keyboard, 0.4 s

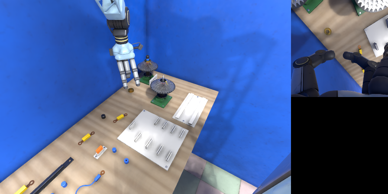R -112 431 680, 0 100 0, 33 0 -94, 20, tips 0 -24 158, 30 124 158, 0 19 160, -30 124 158. Camera 597, -1 66 75, 100 1 0

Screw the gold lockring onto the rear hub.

> d2 f32 w19 i5 e17 j7 z25 thumb 0 -12 1 middle 0 12 0
